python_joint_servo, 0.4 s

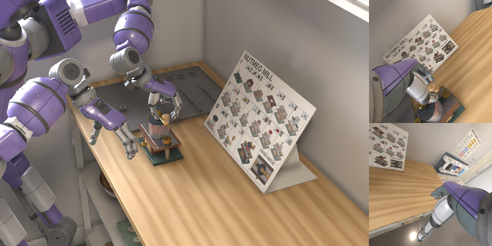R joints 96 51 -57 130 -121 100 -114, 457 -154 264, 0 0 -100, 100 0 0, 96, tips 15 -12 123, 21 106 124, 4 106 125, -13 107 122. L joints -46 138 59 127 57 -85 118, 468 170 170, 2 4 -100, -87 -49 -4, 33, tips 15 -23 124, 23 -71 125, 6 -71 125, -10 -40 64. Torso joints 465. Base. Camera 1070 -1249 1120, -30 79 -54, 94 35 0
right.servo_j([1.670, 0.896, -0.988, 2.267, -2.113, 1.745, -1.989])
right.gripper.move(0.096)
right.move_thumb(0.015, -0.012, 0.123)
right.move_index(0.021, 0.106, 0.124)
right.move_middle(0.004, 0.106, 0.125)
right.move_ring(-0.013, 0.107, 0.122)
left.servo_j([-0.809, 2.415, 1.021, 2.213, 1.001, -1.484, 2.064])
left.gripper.move(0.033)
left.move_thumb(0.015, -0.023, 0.124)
left.move_index(0.023, -0.071, 0.125)
left.move_middle(0.006, -0.071, 0.125)
left.move_ring(-0.010, -0.040, 0.064)
torso.move(0.465)
base.move(0.000, 0.000, 0.000)

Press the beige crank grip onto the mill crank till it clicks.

right.servo_j([1.670, 0.896, -0.988, 2.268, -2.113, 1.745, -1.988])
left.servo_j([-0.770, 2.411, 1.039, 2.225, 1.047, -1.500, 2.047])
left.gripper.move(0.034)
left.move_thumb(0.015, -0.022, 0.124)
left.move_index(0.024, -0.071, 0.125)
left.move_ring(-0.010, -0.040, 0.066)
